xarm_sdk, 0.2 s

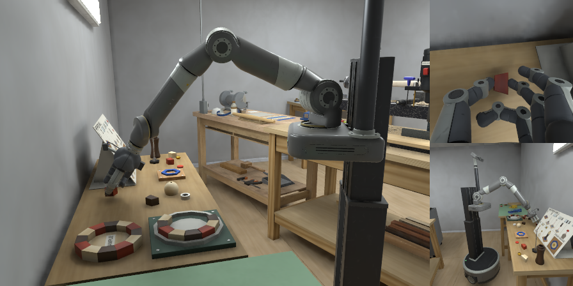R 819 146 931, 55 7 -83, 24 -97 8, 26, tips 0 -26 175, 30 43 178, 0 23 179, -30 -25 119. Base. Camera 156 1220 1366, 22 -95 -22, -97 -22 -2
arm.set_servo_cartesian([818.8, 146.1, 930.8, 174.3, -33.0, 17.2])
arm.set_gripper_position(144)
arm.move_thumb(0.0, -26.1, 175.4)
arm.move_index(30.3, 42.6, 178.1)
arm.move_middle(0.0, 23.0, 178.5)
arm.move_ring(-30.3, -25.1, 118.8)
base.move(0.0, 0.0, 0.0)

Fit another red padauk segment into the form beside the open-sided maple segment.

arm.set_servo_cartesian([790.8, 158.5, 956.1, 174.3, -33.0, 21.1])
arm.set_gripper_position(63)
arm.move_thumb(0.0, -21.0, 174.1)
arm.move_index(30.3, 43.2, 178.0)
arm.move_middle(0.0, 17.1, 176.8)
arm.move_ring(-30.3, -25.0, 119.3)
